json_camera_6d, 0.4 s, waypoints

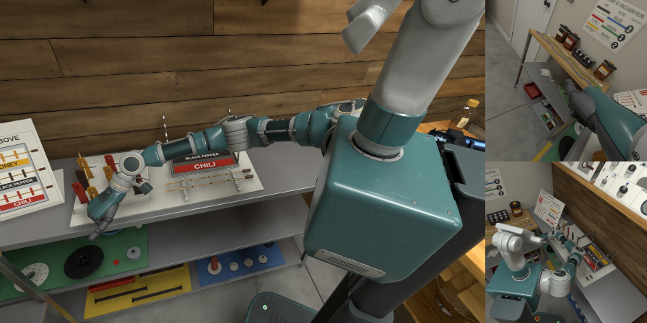R -398 207 762, -12 86 50, -69 29 -67, 0, tips 54 100 78, 23 47 56, 5 45 53, -12 42 47, -29 43 48. Base. Camera 760, 7 -74 -67
{"arm": {"position": [-0.398, 0.207, 0.762], "rotation": [0.717, 0.418, -0.557, -0.687, 0.292, -0.665], "gripper": 0.000, "thumb": [0.054, 0.100, 0.078], "index": [0.023, 0.047, 0.056], "middle": [0.005, 0.045, 0.053], "ring": [-0.012, 0.042, 0.047], "little": [-0.029, 0.043, 0.048]}, "base": [0.000, 0.000, 0.000]}

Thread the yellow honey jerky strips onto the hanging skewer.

{"arm": {"position": [-0.397, 0.194, 0.751], "rotation": [0.717, 0.437, -0.543, -0.685, 0.298, -0.665], "gripper": 0.000, "thumb": [0.054, 0.101, 0.078], "index": [0.023, 0.049, 0.055], "middle": [0.005, 0.047, 0.053], "ring": [-0.012, 0.043, 0.046], "little": [-0.029, 0.044, 0.048]}, "base": [0.000, 0.000, 0.000]}
